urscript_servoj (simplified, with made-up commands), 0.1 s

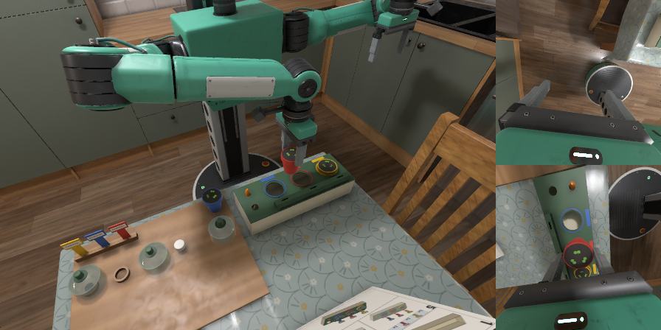R joints 111 20 -104 106 -72 79 -8, 506 -14 178, 0 0 -100, -100 2 0, 57. L joints 96 91 -62 129 112 -116 43, 338 442 285, 0 1 -100, 0 -100 -1, 110. Torso joints 518. Camera 913 -303 635, -66 26 -71, 42 91 -6
right: servoj([1.9457, 0.3575, -1.8185, 1.8448, -1.2582, 1.3787, -0.1386])
right: rq_move(123)
left: servoj([1.6684, 1.5909, -1.0823, 2.2497, 1.9529, -2.0184, 0.7433])
left: rq_move(0)
set_torso([0.518])

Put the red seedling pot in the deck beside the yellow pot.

right: servoj([1.9107, 0.2813, -1.8282, 1.7904, -1.2827, 1.3491, -0.1162])
right: rq_move(132)
left: servoj([1.6688, 1.5894, -1.0819, 2.2509, 1.9543, -2.0182, 0.7463])
